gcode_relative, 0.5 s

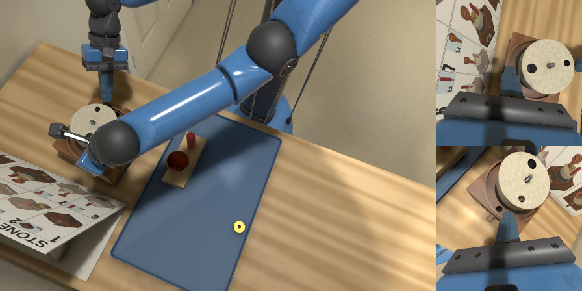R 483 -214 123, 53 22 -82, 78 -51 37, 0. L 626 -135 126, 12 -56 -82, -98 -20 0, 0. Base. Camera 703 234 805, -36 -19 -91, -56 82 5

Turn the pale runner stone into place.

T1 G91 G1 X17.2 Y-1.8 Z1.0 A0.6 B-1.1 C4.0 S0.0
T2 G91 G1 X-19.0 Y-1.3 Z-2.0 A-0.1 B1.3 C-1.1 S0.1
